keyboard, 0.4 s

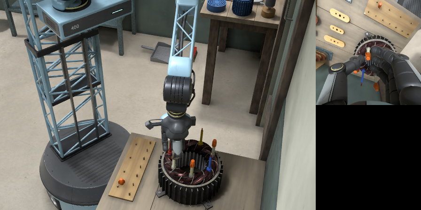R 65 1095 948, 0 100 -1, -11 1 99, 20, tips 0 -23 176, 30 16 176, 0 20 178, -30 16 177. Base. Camera 2140, 0 68 73, 100 -1 0

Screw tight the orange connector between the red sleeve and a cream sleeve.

> s1 q37 thumb 0 1 0 index 0 2 1 ring 0 3 2
